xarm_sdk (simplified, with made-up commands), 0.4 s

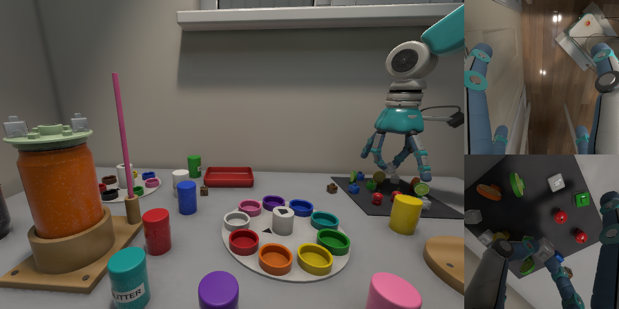R 245 -628 80, 0 -1 -100, 56 83 -1, 12, tips 0 -12 122, 81 0 120, 0 13 122, -76 0 122. L 388 266 340, 0 0 -100, 0 -100 0, 126, tips 0 73 123, 73 0 123, 0 -73 123, -73 0 123. Base. Head -42 16. Camera 146 -62 232, 71 -64 -28, -67 -74 0
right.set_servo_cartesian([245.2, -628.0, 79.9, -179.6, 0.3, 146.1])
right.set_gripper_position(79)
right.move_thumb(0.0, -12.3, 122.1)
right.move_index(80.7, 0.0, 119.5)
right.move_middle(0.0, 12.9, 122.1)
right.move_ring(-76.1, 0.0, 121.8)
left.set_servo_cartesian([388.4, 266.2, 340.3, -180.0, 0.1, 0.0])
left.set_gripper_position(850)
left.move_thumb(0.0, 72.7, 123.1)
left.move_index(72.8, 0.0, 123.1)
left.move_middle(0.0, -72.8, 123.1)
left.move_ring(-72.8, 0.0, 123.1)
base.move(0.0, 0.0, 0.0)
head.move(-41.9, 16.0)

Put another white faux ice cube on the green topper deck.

right.set_servo_cartesian([274.2, -549.2, 133.6, -179.7, 0.2, 146.1])
right.set_gripper_position(0)
right.move_thumb(0.0, 6.7, 109.5)
right.move_index(75.7, 0.0, 121.4)
right.move_middle(0.0, -15.1, 102.1)
right.move_ring(-76.0, 0.0, 121.9)
left.set_servo_cartesian([388.7, 266.2, 340.2, -180.0, 0.1, 0.0])
base.move(0.1, 0.0, 0.0)
